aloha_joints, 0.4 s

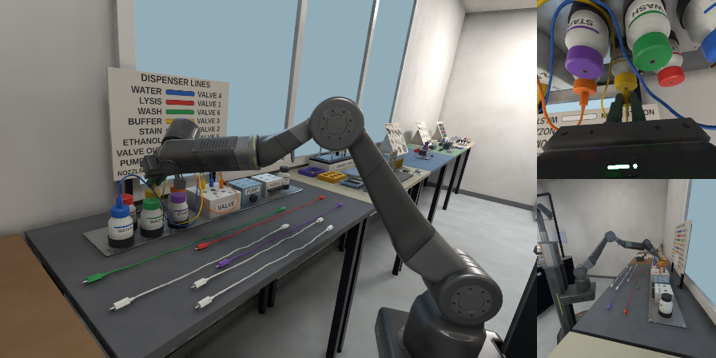R joints -3 51 49 -34 45 51, 853 -108 133, 60 -38 -71, 53 85 0, 14. Torso joints 331. Base. Camera 370 615 410, 19 -94 -28, -97 -22 9
[-0.045, 0.897, 0.855, -0.599, 0.794, 0.896, 0.12, 0.331, 0.000, 0.000, 0.000]

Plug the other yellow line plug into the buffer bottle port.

[-0.042, 0.919, 0.850, -0.579, 0.794, 0.887, 0.00, 0.331, 0.000, 0.000, 0.000]
